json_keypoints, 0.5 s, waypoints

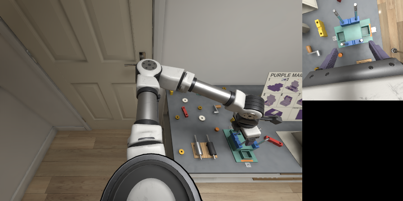R 490 -422 146, 1 -41 -91, -100 -1 -1, 88. Base. Head 0 50. Camera 247 0 671, 64 0 -77, 0 -100 0
{"arm": {"points": [489.2, -372.4, 255.0, 544.5, -421.2, 145.9, 436.4, -422.5, 145.3]}, "base": [0.0, 0.0, 0.000], "head": [0.001, 0.874]}

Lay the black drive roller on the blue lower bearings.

{"arm": {"points": [476.5, -350.4, 267.8, 508.9, -359.8, 147.1, 450.5, -401.1, 156.2]}}
